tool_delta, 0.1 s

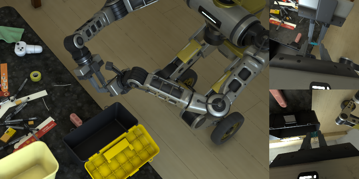R -31 1250 971, 52 76 -38, 59 0 80, 24. L -11 1223 955, -52 77 38, 60 0 80, 38. Camera 1435, 6 79 61, 100 -8 0

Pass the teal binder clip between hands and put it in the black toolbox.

R500500500500500500476 L500500508500500500499
